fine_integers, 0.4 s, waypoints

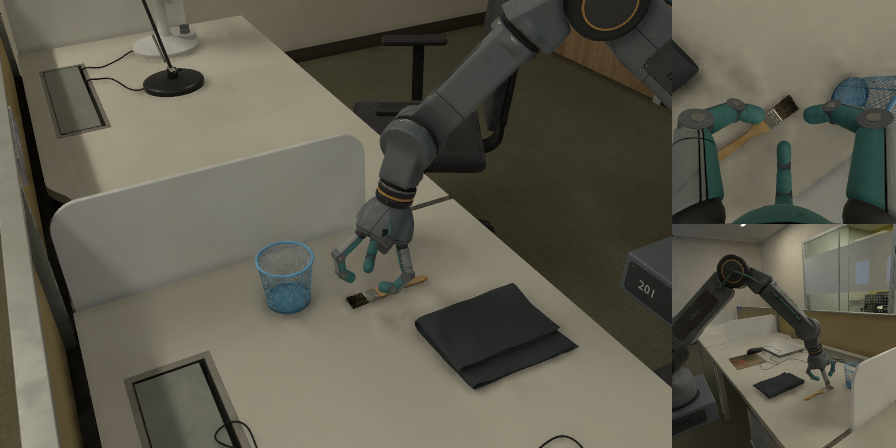R 599 -251 43, 33 1 -94, 46 -88 15, 47, tips 0 -32 133, 27 16 133, -27 16 133. Camera 983 522 758, -33 -75 -57, -91 42 -4
59919,-25109,4347,29306,7534,5028,4735,0,-3175,13295,2745,1574,13267,-2743,1575,13268

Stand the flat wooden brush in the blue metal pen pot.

60343,-25666,-11,29148,7862,4815,4797,0,-3169,13330,2790,1587,13240,-2789,1594,13241
